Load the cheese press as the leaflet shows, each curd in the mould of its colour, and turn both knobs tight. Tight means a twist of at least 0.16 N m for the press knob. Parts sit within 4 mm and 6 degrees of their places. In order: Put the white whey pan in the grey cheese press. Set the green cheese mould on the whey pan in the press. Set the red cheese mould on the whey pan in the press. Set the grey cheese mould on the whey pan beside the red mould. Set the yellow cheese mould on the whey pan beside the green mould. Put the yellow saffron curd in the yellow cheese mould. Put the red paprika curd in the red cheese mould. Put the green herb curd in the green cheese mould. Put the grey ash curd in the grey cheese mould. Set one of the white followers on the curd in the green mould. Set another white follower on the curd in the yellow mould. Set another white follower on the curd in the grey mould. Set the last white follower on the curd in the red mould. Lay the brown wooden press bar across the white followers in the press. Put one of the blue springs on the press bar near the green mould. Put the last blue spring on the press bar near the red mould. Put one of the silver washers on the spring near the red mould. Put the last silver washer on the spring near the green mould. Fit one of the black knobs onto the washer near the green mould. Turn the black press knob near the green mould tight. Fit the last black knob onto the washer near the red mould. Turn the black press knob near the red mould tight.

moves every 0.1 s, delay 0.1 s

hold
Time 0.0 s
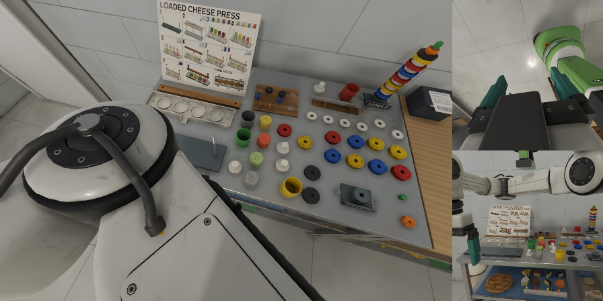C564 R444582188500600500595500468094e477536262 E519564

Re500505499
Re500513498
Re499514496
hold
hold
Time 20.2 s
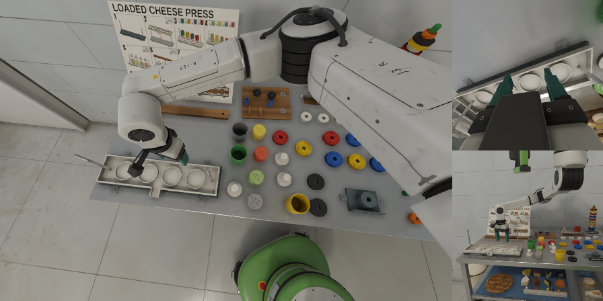C568 R459628295499600500594501467075e537550319 E476569

R527494516500509499500e530500505
R539491520500513500500e544498506
R548489518500516500500
R551489512500516500500
R548491505500515500500
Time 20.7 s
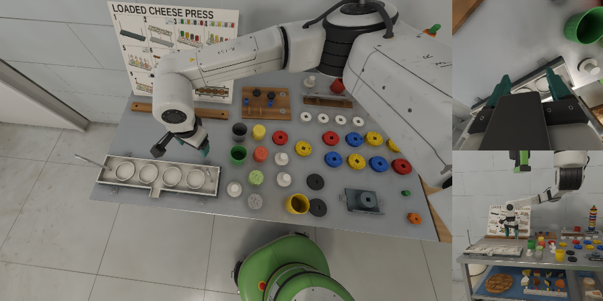C568 R477624303500600500586500448075e553549321 E476569

R541492501500513500500
R527494498499509499500
R517496498499506499500
R518497497500506499500
R526497496500507500500e526501494
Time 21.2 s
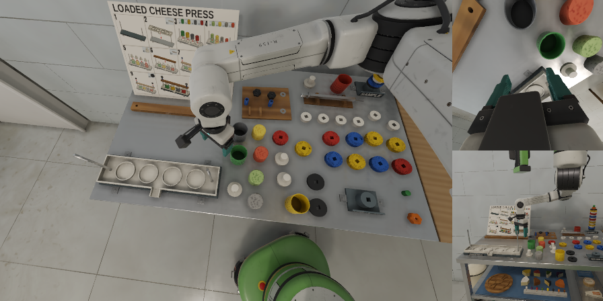C568 R493621303500600500575500433075e572547320 E476569

R536500495500510500500e537502490
R541504493500512500500e542504486
R532510495500509500500
R518514497500505500500
R506510499
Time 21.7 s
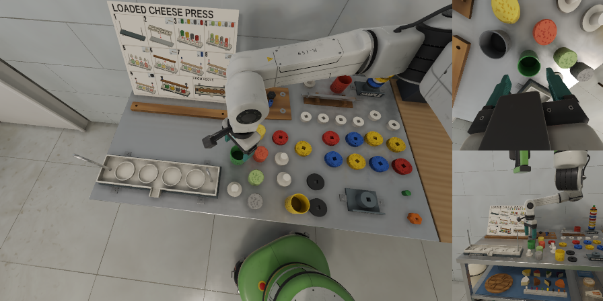C568 R510623301499600500563500422075e589548315 E476569

R502504499
hold
hold
hold
R500504500
R500510500
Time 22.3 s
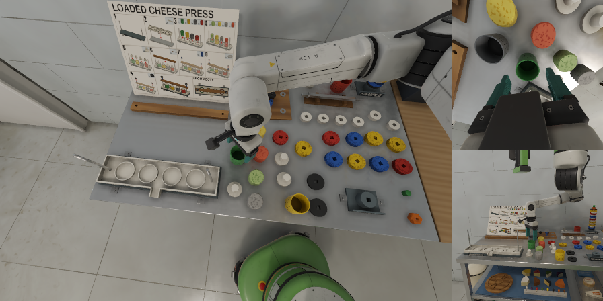C568 R511625301500600500562500422075e591549314 E476569

R499517500
R499521500
R500519500
R501514500500500500477
R500508500
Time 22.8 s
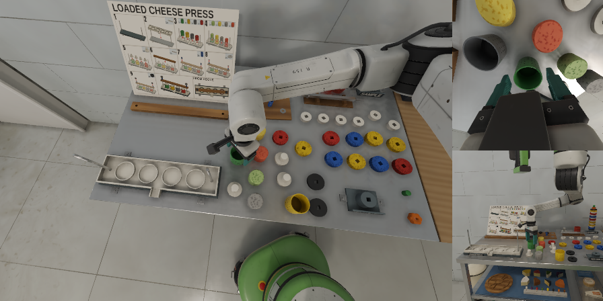C568 R511634301500600500562500422075e590553313 E476569

R500504500
hold
hold
R500500500
hold
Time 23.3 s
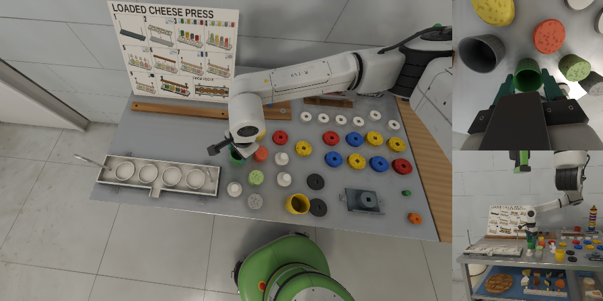C568 R511636301500600500562500422057e589554313 E476569

hold
R500500500500500500494
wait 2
R500491500
R499481500
R491469499500501500500e493489506
R479463496500502500500
R464468495500503499500
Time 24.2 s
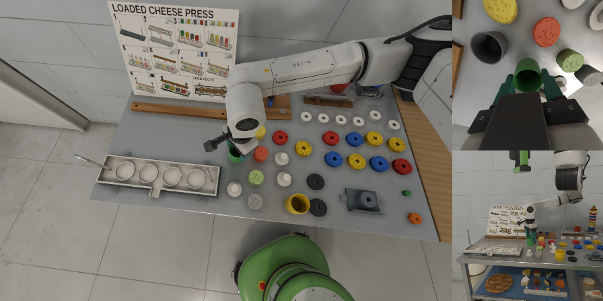C568 R506625300500600500561500421057e586550315 E476569

R453479493500504500500
R446489492500504500500
R445495491500504500500
R444498492500504500500e443508502
R444499492500504501500
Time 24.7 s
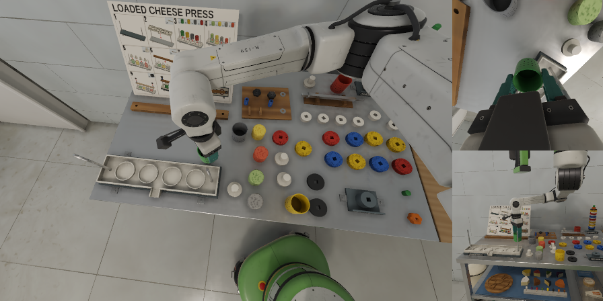C568 R483619297501600500556499417057e564550320 E476569

R444500492500504501500
R444500492500504501500
R445500492500504500500
R445499492501504501500
R444499492501504501500
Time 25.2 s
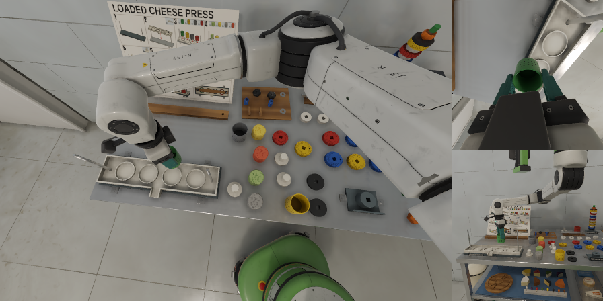C568 R453619292501600499550499413057e534552317 E476569

R444500493501504501500
R445501493500504501500
R446503493500504501500
R448508494501504501500
R454513495501504500500
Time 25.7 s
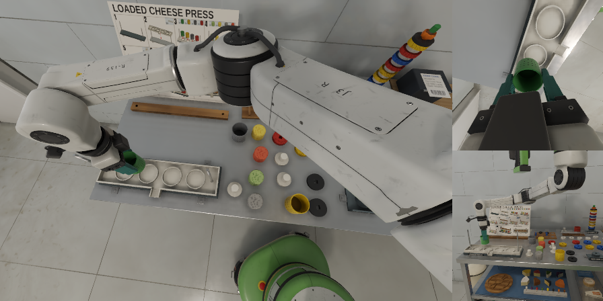C568 R422621288501600499542499409057e502550303 E476569

R468516497
R483517499
R494511501
hold
hold
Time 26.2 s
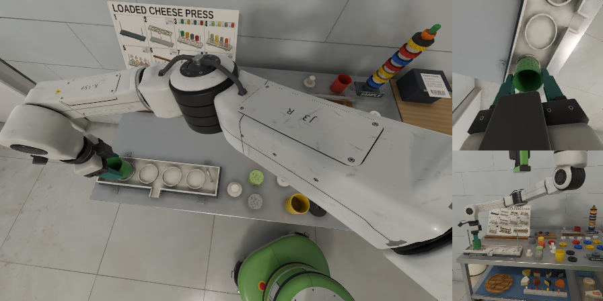C568 R413627287501600500540500408057e493551294 E476569

hold
R500501500
R500503500
R501505500
R501506500
R501506500
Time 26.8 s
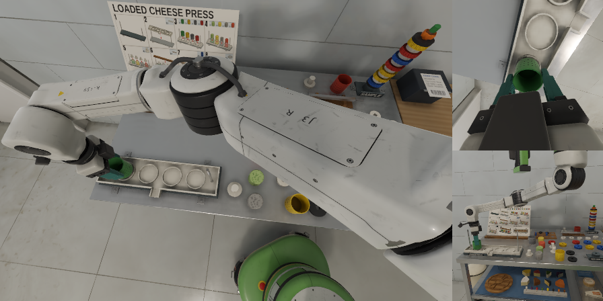C568 R413629287501600500540500409057e493552294 E476569

R500505500
R500505500500500501510
R500503500500500501509
hold
hold
